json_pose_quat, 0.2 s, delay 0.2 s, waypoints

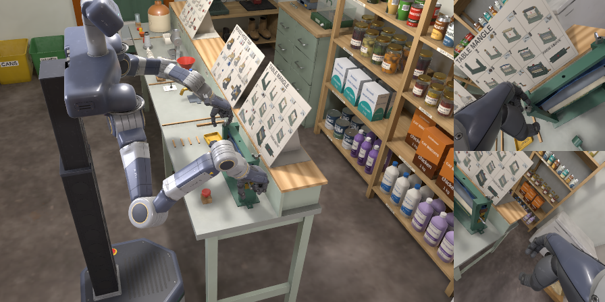R 430 -442 322, 0 0 -100, 97 26 0, 40, tips 15 20 124, 23 74 125, 6 75 125, -10 40 66, -21 39 59. L 485 67 253, 0 0 -100, -100 -2 0, 27, tips 15 -18 124, 15 -76 125, 7 -44 74, -10 -40 66, -21 -39 59. Base. Camera 48 -1355 1243, 25 75 -61, 96 -29 2
{"right": {"position": [0.430, -0.442, 0.322], "rotation": [0.000, 0.609, 0.793, 0.002], "gripper": 0.040, "thumb": [0.015, 0.020, 0.124], "index": [0.023, 0.074, 0.125], "middle": [0.006, 0.075, 0.125], "ring": [-0.010, 0.040, 0.066], "little": [-0.021, 0.039, 0.059]}, "left": {"position": [0.485, 0.067, 0.253], "rotation": [0.001, -0.712, 0.702, 0.002], "gripper": 0.027, "thumb": [0.015, -0.018, 0.124], "index": [0.015, -0.076, 0.125], "middle": [0.007, -0.044, 0.074], "ring": [-0.010, -0.040, 0.066], "little": [-0.021, -0.039, 0.059]}, "base": [0.000, 0.000, 0.000]}

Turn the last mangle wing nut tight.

{"right": {"thumb": [0.014, 0.020, 0.124], "index": [0.023, 0.075, 0.125], "little": [-0.022, 0.039, 0.059]}, "left": {"position": [0.461, 0.066, 0.252], "rotation": [-0.003, -0.710, 0.704, -0.003], "gripper": 0.033, "thumb": [0.015, -0.014, 0.124], "index": [0.015, -0.079, 0.125], "middle": [0.006, -0.044, 0.074]}}
